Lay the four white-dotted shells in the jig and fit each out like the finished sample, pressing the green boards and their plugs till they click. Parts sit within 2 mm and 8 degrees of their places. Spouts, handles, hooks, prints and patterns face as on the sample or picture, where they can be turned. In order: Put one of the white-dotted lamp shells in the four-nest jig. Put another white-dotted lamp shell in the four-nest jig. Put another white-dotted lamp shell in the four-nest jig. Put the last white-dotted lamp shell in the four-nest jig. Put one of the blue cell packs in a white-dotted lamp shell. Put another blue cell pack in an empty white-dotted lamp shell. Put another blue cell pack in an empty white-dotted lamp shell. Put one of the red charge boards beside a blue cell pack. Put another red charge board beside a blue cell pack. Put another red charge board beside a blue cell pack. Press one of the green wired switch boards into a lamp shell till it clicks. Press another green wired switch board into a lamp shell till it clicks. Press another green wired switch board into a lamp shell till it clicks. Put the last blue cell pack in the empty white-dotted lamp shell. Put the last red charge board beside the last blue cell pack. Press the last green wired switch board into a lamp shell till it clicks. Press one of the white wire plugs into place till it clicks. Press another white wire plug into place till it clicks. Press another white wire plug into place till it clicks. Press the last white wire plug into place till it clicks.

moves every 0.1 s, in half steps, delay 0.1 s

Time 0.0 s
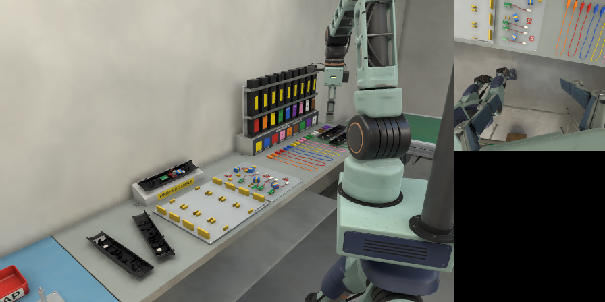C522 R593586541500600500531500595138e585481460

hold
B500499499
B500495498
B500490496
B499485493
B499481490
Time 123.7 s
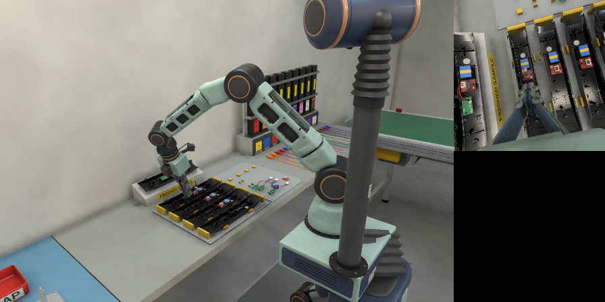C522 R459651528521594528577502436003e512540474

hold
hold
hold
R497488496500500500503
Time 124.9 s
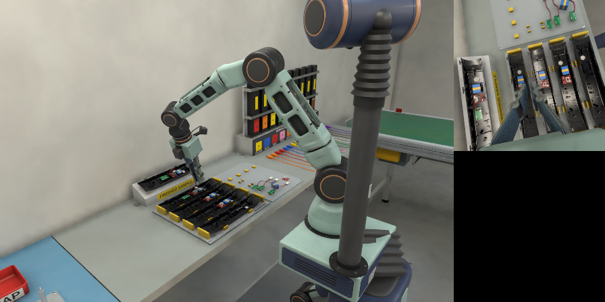C522 R476636530520594527576502435011e528528472

R604500526497502501500
R606500527496502500500
R606500527496502500500
R607502528497502501500
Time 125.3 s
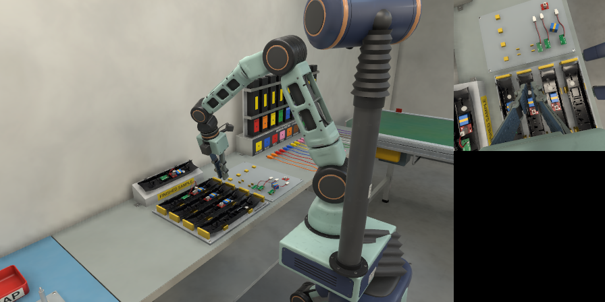C522 R499637536519595524575501434011e541521472

R604502526497502501500
R607502525497502501500
R602504525497502501500
R594516523
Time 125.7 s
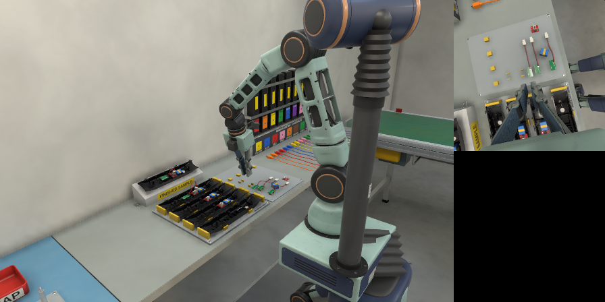C522 R522637542518596522575501433011e552518470

R577532521498502499500
R545542513
R514542503
R501530498
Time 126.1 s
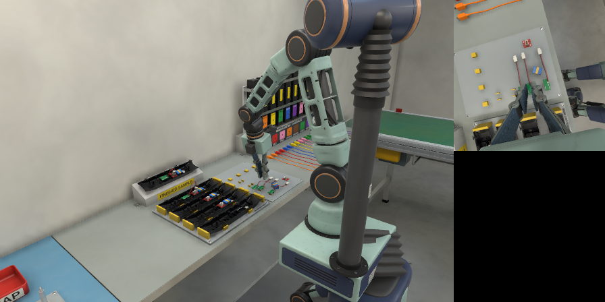C522 R533645545518596521574501433011e552519474

R500514500
R500506500
hold
hold
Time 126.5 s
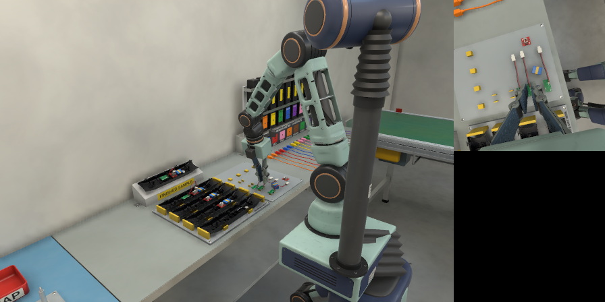C522 R533647545518596521574500433011e551519474

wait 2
R500514500
R500526500
R500526500
R500520500
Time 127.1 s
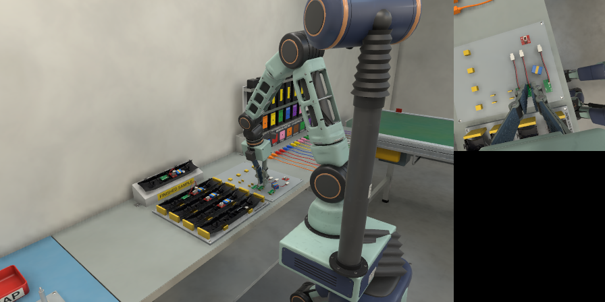C522 R533651545518596521574500433011e548520476

hold
R499504502
R500500500
hold
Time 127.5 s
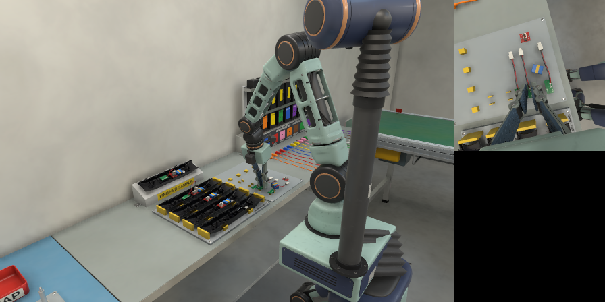C522 R533653545518596521574500433011e547521477

hold
hold
R500500500500500500489
hold
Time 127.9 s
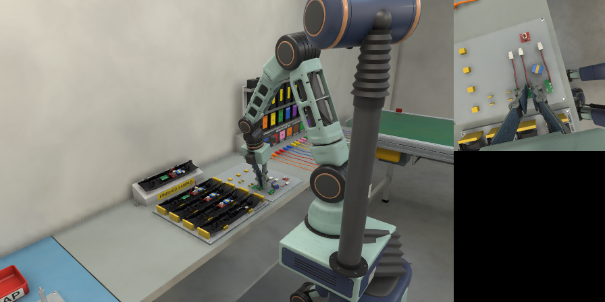C522 R533653545518596521574501433011e548521477

hold
hold
hold
hold
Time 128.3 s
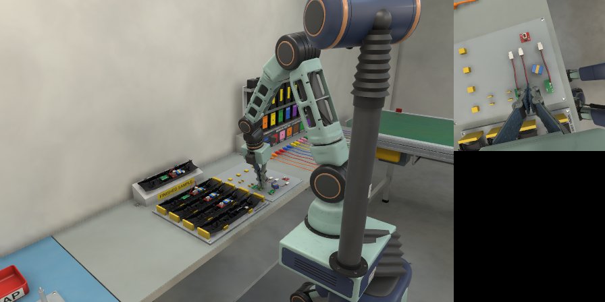C522 R533653545518596521574501433000e548521477

hold
hold
hold
hold
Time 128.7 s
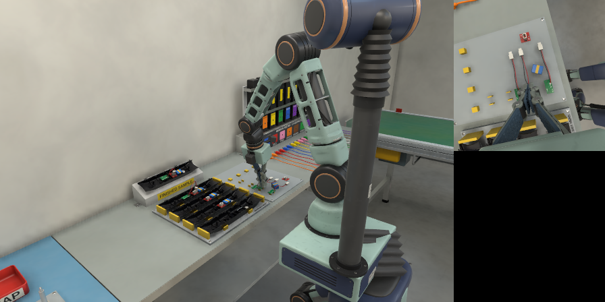C522 R533653545518596521574501433000e548521477

R500480500
R500458500
R500434500
R497418501
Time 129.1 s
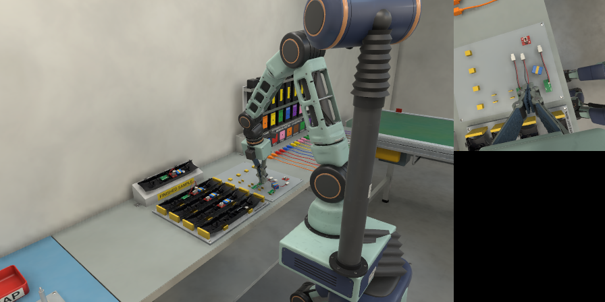C522 R533644545518596521574501433000e553518473

R489410499
R473412495501500498500
R443440488502498496500
R412468482504496497500
